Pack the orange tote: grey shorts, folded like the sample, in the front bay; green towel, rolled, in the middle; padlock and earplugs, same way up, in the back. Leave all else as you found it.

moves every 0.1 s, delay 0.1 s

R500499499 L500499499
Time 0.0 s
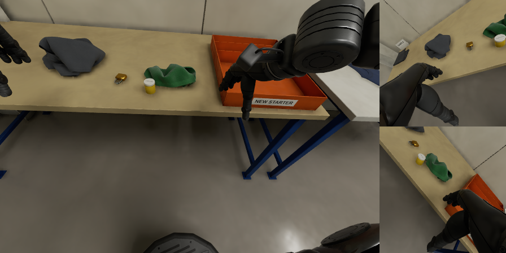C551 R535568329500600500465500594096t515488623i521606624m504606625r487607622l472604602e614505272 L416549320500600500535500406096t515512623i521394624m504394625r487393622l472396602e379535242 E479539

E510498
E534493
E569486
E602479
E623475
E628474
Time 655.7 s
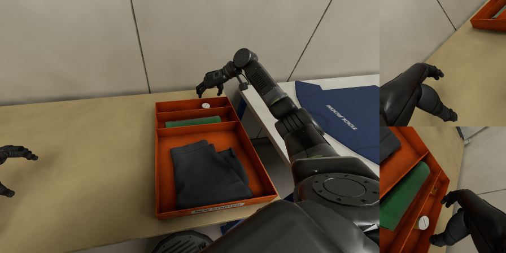C548 R526611403497594533400499493083t515498625i524596625m506596625r490540566l478539560e582585326 L381607300500599517496517402093t515508624i521401626m504399626r487387619l470393600e378594196 E472546

R497483478493513504500i499505499 L504495495i500495499
R497485476494514505500i500504499 L503495494
R497489475495514505500 L503495494r500502501
R496492474496514506500 L503496494501499500500
R495493473496514506500e524498483 L504497494501498500500
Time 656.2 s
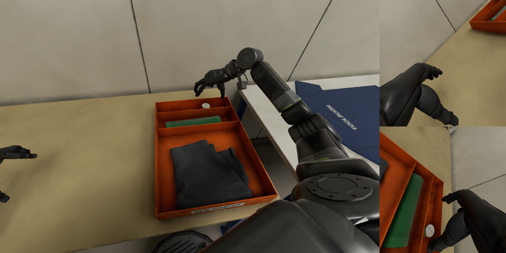C548 R524604391496597524402492517096t515488623i524603625m506607625r490540566l478539560e590586320 L383604298500598517496517402096t515512623i521394624m504394625r488393621l472395602e377592195 E472546

R495494473496514507500 L503496494501498500500
R495495473497514507500 L503496495501497500500
R494496472497514507500 L502497495502496500500
R493496471496514507500 L503497495503495500500
R493496472496514507500 L503497494503495500500
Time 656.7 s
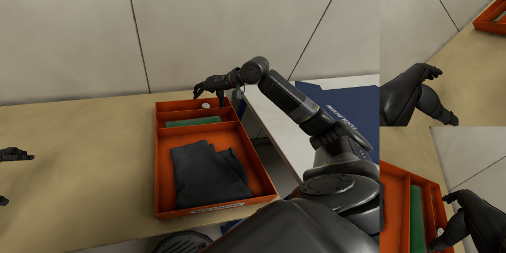C548 R521602377490597521411482541096t515488623i524604625m506607625r490540566l478539560e602584312 L384603295499598520501520402096t515512623i521394624m504394625r488393622l472395602e378592191 E472546

R493497472496514507500 L503498494503495500500
R493498473496513507500 L502498495503495500500
R493498475497511507500 L501499496502495500500
R494499480497509505500 L501499497502495500500
R495499486498507504500 L501500498501496500500
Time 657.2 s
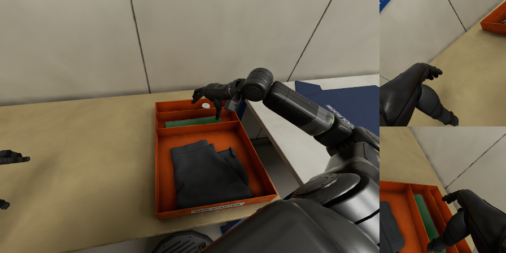C548 R517601364482597518425475561096t515488623i524604625m506607625r490540566l478539560e609582305 L385602293497597525510525404096t515512623i521394624m504394625r488393622l472395602e379592187 E472546

R497499493
hold
hold
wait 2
R500500500
R500501501 L499500500
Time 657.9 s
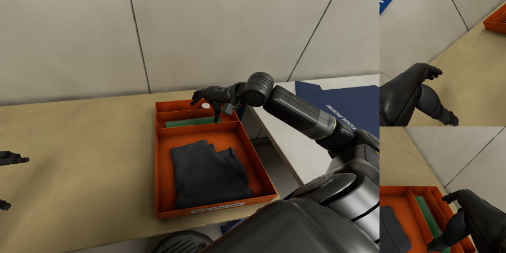C548 R516601361481597518428474565096t515488623i524604625m506607625r490540566l478539560e610583303 L385602293497597525513526404096t515512623i521394624m504394625r488393622l472395602e380593186 E472546

hold
hold
R499500500
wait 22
B496501500
B487504500
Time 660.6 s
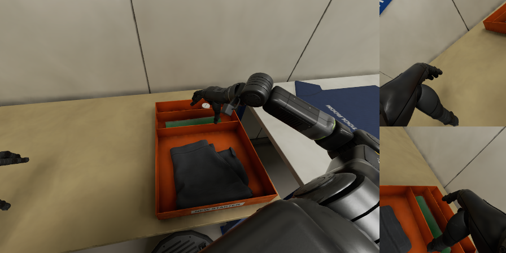C548 R516601361481597518428474565096t515488623i524604625m506607625r490540566l478539560e609584303 L385602293497597525513526404096t515512623i521394624m504394625r488393622l472395602e380593186 E472546

B476508500
B466512500
B457514500
B449517500
B444518500
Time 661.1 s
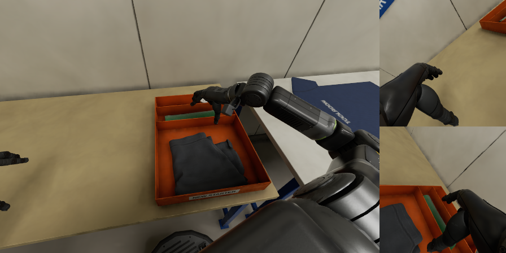C548 R516602361481597517428474565096t515488623i524604625m506607625r490540566l478539560e610583302 L385602292497597525513525404096t515512623i521394624m504394625r488393622l472395602e380593184 E472546

L500500501 B439520501
B437521501
B436522500
B437521500
B440519500
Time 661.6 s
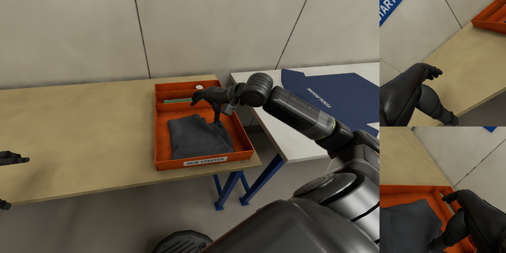C548 R516602361481597517428474565096t515488623i524604625m506607625r490540566l478539560e609584303 L385603293497597525513525404096t515512623i521394624m504394625r488393622l472395602e380593186 E472546

B444518500
B451516500
B458514501
B466511501
B477508500
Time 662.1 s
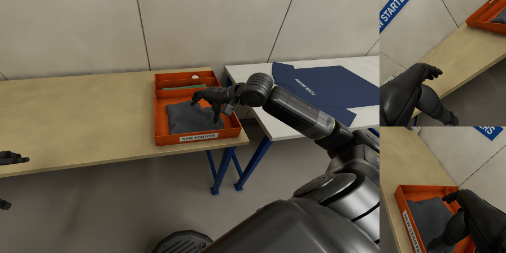C548 R516601362481597518428474565096t515488623i524604625m506607625r490540566l478539560e609584304 L385602293497597526513526404096t515512623i521394624m504394625r488393622l472395602e380593187 E472546

B487505500
hold
hold
hold
hold
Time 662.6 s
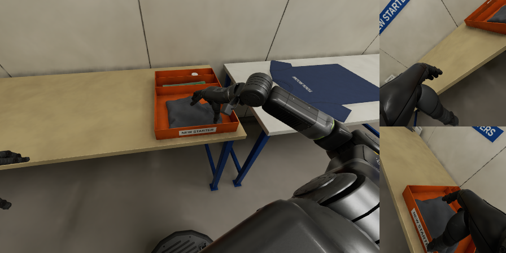C548 R516601362481597518428474565096t515488623i524604625m506607625r490540566l478539560e609584304 L385603293497597525513526404096t515512623i521394624m504394625r488393622l472395602e380593187 E472546

hold
hold
hold
hold
hold
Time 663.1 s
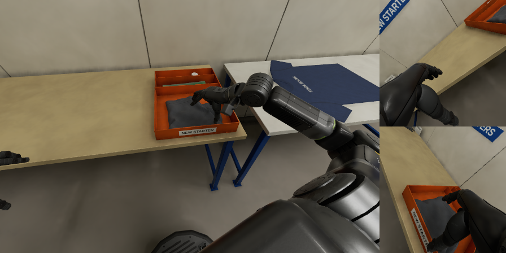C548 R516601361481597518428474565096t515488623i524604625m506607625r490540566l478539560e609584303 L385602293497597525513526404096t515512623i521394624m504394625r488393622l472395602e380593186 E472546

hold
hold
hold
hold
hold
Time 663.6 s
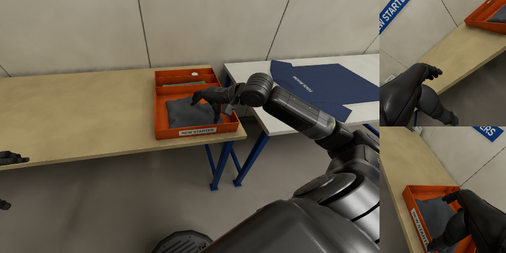C548 R516601361481597518428474565096t515488623i524604625m506607625r490540566l478539560e609584303 L385603293497597525513526404096t515512623i521394624m504394625r488393622l472395602e380593186 E472546

hold
hold
hold
hold
hold
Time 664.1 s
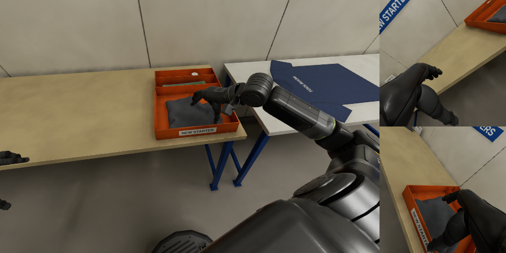C548 R516601361481597518428474565096t515488623i524604625m506607625r490540566l478539560e609584303 L385603293497597525513526404096t515512623i521394624m504394625r488393622l472395602e380593186 E472546

done
